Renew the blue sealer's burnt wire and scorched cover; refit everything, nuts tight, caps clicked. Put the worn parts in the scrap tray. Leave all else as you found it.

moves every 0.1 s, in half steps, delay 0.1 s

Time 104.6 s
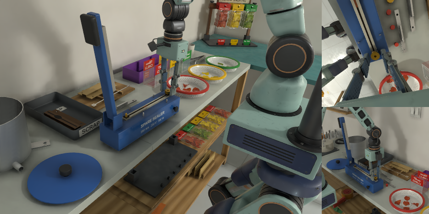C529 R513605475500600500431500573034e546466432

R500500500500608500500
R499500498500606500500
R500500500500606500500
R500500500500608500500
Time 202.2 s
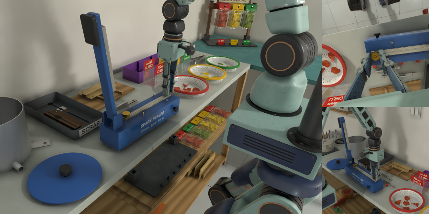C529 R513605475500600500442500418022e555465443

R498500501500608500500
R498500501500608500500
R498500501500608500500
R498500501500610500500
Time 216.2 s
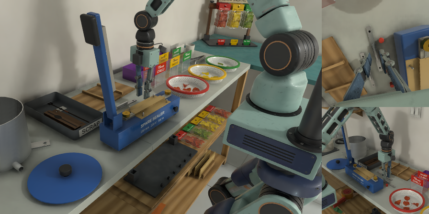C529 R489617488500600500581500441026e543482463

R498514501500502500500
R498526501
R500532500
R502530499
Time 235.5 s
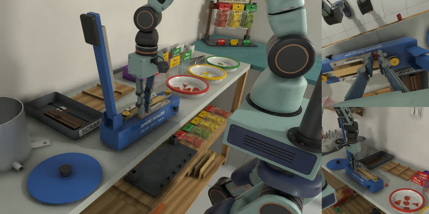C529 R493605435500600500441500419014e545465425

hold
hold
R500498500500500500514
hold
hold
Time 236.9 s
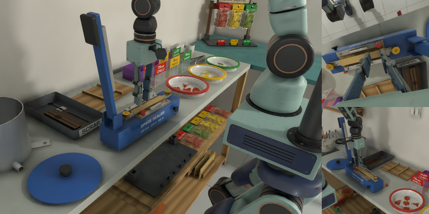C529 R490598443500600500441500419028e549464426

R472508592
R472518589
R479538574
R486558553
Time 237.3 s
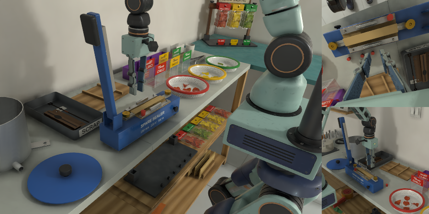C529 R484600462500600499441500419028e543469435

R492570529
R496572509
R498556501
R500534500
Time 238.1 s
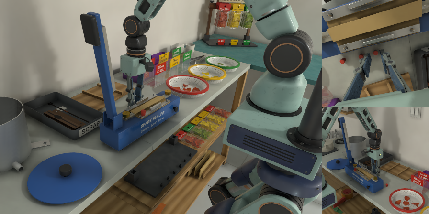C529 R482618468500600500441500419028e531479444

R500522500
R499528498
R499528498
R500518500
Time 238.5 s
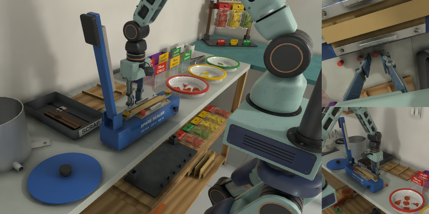C529 R482623467500600500441500419028e529481445

R500508500
R500502500
R500500500500500500480
hold
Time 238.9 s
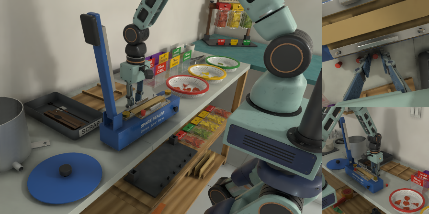C529 R482625467500600500441500419028e528483445

hold
R500500500
hold
hold
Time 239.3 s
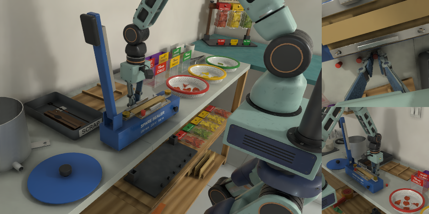C529 R482625467500600500441500419014e528483445

hold
hold
R500484500e513490502
R500462500
R500436500
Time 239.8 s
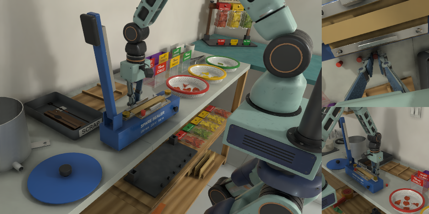C529 R482622467500600500441500419014e529482445

R501420497
R498416489
R497422476
R492444453
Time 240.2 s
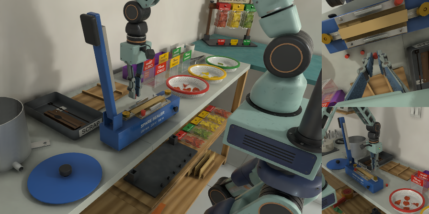C529 R482607466500600500441500419014e538473441

R492468432
R488490423
R489500427
R492502444
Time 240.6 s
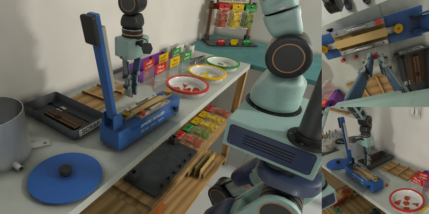C529 R480599451500600500441500419014e542469433

R495502465
R497502483
hold
hold
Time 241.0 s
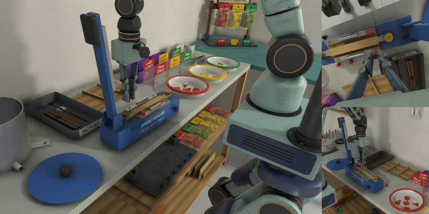C529 R479599444500600500441500419014e541468429

hold
R505506497
R510512494
R507514496
R502514499
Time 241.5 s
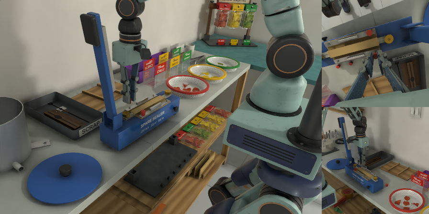C529 R480600444500600500441500419014e541468429

R500516500
R500516500
R500516500
R500518500
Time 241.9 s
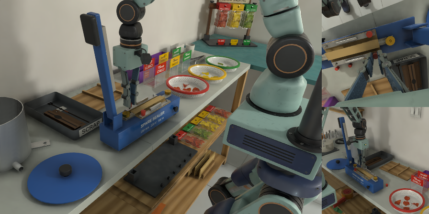C529 R480604444500600500441500419014e539470430

R500516500
R500522500
R500524500500502500500
hold
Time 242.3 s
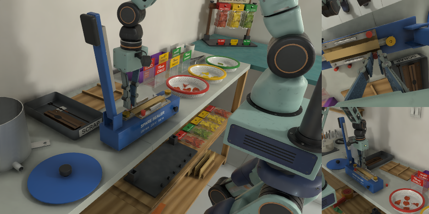C529 R481605444500600500441500419014e538470430

R500514500
R500506500
R500502500
R500498500
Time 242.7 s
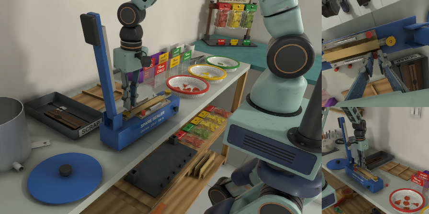C529 R481605444500600500440500420014e538470430

hold
hold
R500498500500500500514
hold
hold
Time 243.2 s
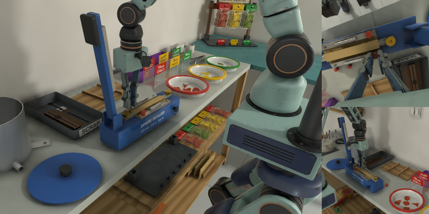C529 R481605444500600500440500420019e539470430

hold
hold
hold
R500482504
R505466511
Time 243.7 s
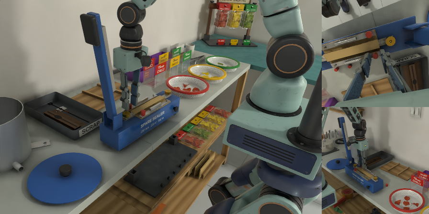C529 R481605444500600500440500420028e539470430

R514464531
R522474555
R531486577
R536496590
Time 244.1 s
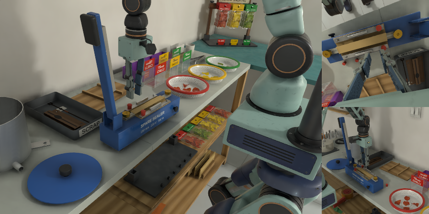C529 R484598453500600500440500420028e544467431

R538500594
R539502595
R541504594
R539510591
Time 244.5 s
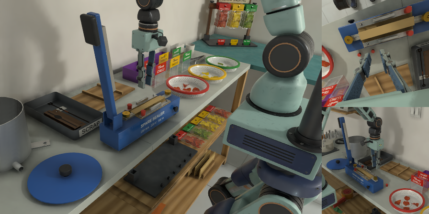C529 R493598473500600500440500420028e547467438

R531532577
R525556560
R515572536
R507576515
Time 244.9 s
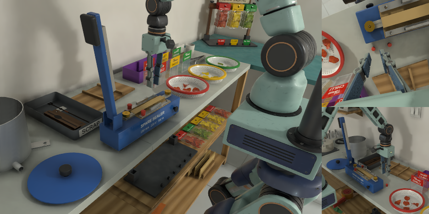C529 R499606489500600499440499420028e546472448

R500560504
R500538500
R499518498
hold
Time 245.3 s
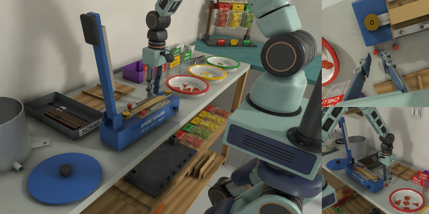C529 R499617490500600500440500420028e541478455

hold
hold
R500510500
R502522499
R500528500
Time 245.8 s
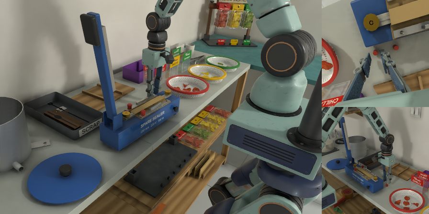C529 R499618490500600500440500420028e540479455

R500526500
R500516500
R500508500
hold
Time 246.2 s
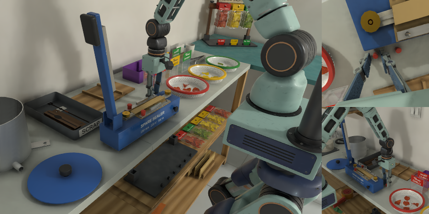C529 R499624490500600500440500420028e537482457

hold
R500500500500500500480
hold
hold
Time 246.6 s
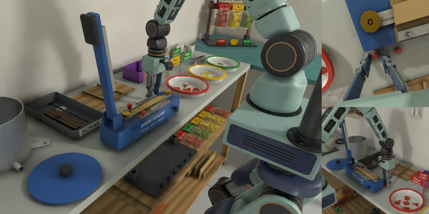C529 R499624490500600500440500420028e537482457

hold
hold
hold
R500500500500500500494
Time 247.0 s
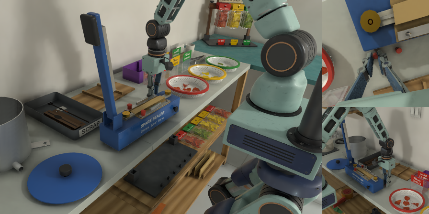C529 R499625490500600500440500420014e537482457

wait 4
R500480500
R500456500
R502426499
R502408496
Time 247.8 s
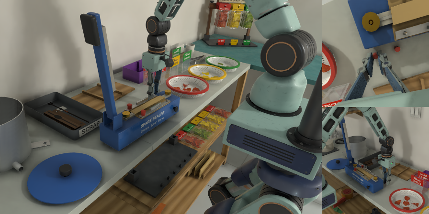C529 R499620490500600500440500420014e539479455

R507408481
R514426461
R524454436
R532480415
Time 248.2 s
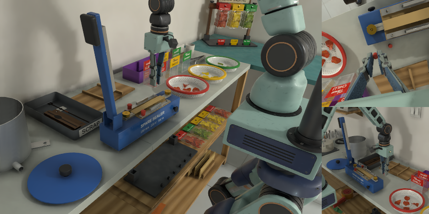C529 R501601486499600500440500420014e549469445

R535498408
R535502415499498498500
R527504437
R516502460
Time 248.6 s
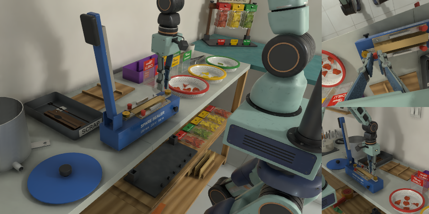C529 R508599467500600501440500420014e557463434

R506502482
R502500496
hold
hold
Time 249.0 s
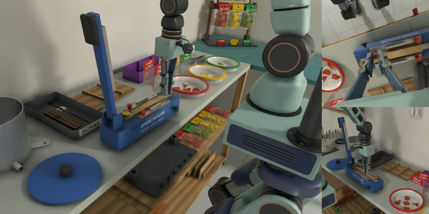C529 R511599462500600500441500419014e559462432

R503506498
R508514493
R507516496
R502514499
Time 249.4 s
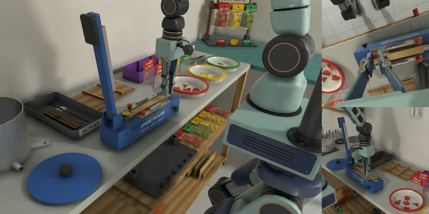C529 R512601461500600500441500419014e558462432

R500514500
R500516500
R500518500
R500518500
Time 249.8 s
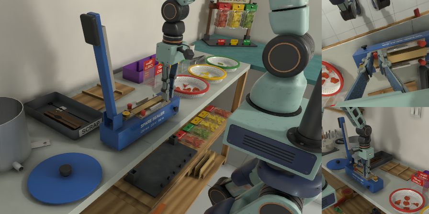C529 R512604461500600500441500419014e556463434

R500518500
R500522500
R500524500
hold
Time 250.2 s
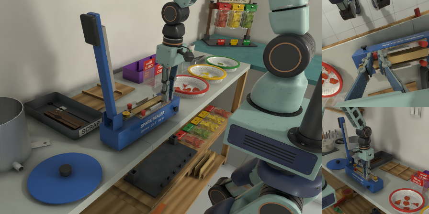C529 R512605461500600500441500419014e555463434

R500516500
R500506500
R500502500
R500498500
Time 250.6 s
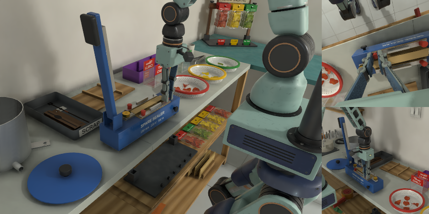C529 R512605461500600500441500419014e555463434

hold
hold
R500498500500500500514
hold
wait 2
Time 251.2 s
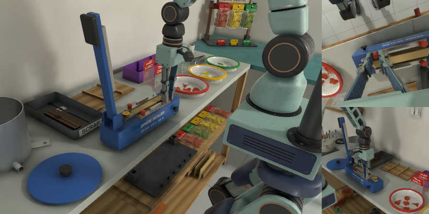C529 R512605461500600500441500419023e555463434

hold
hold
R497482502
R491466508
R473464521
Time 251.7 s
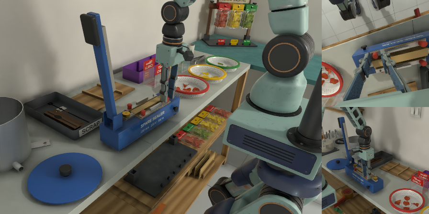C529 R512604461500600500441500419028e556463433

R452474536
R431490549
R424506556
R432532551
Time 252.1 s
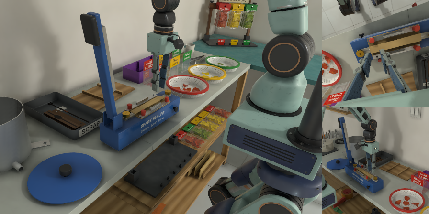C529 R504598467500600500441500419028e553464436

R448556538
R468572524
R486578511
R497562502
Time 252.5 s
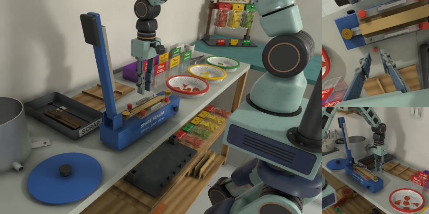C529 R490609477501600500441500419028e540474445

R500540500
R502516499
R502504499
hold
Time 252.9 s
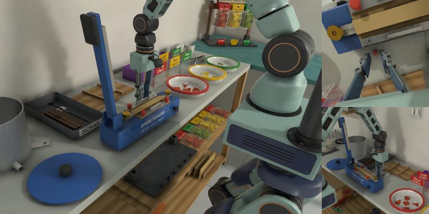C529 R490618477500600500441500419028e535478448

R500500500
R500502500
R500512500
R500522500
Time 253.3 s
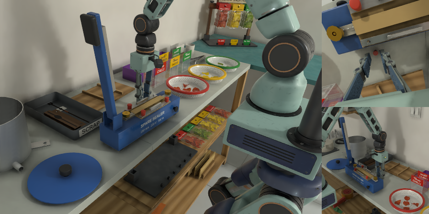C529 R490618477500600500441500419028e535478448

R498526501
R498526501
R500518500
R500508500
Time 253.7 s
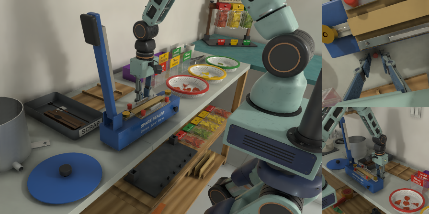C529 R489624477500600500441500419028e532481450

hold
hold
R500500500500500500480
hold
hold
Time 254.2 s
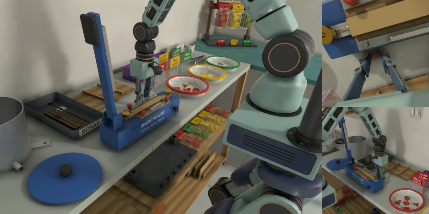C529 R489625477500600500441500419027e532482450

hold
hold
hold
R500500500500500500494
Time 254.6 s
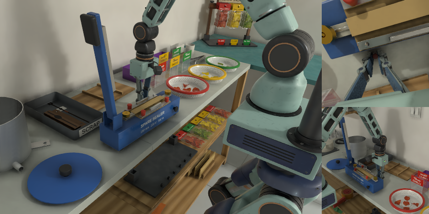C529 R489624477500600500441500419014e532482450

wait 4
R500486500
R500466500
R502440499
R502422499
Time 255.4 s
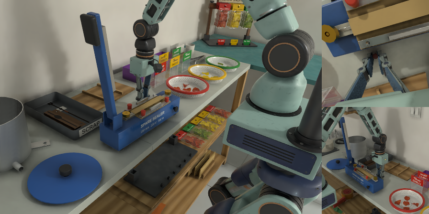C529 R489621477500600500441500419014e534480449

R507416496
R513422490
R528444481
R537466473
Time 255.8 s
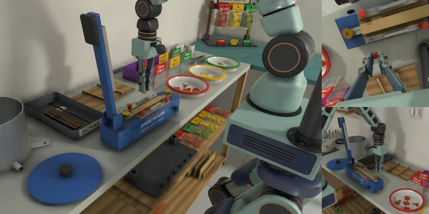C529 R491604476500600501441500419014e543471443

R535486476
R525496483
R514502492
hold
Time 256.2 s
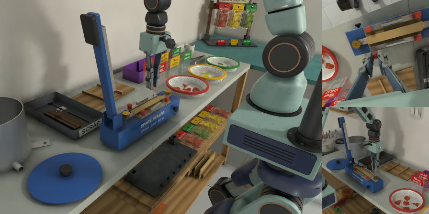C529 R498599471500600500441500419014e550466438

hold
hold
hold
R502506496
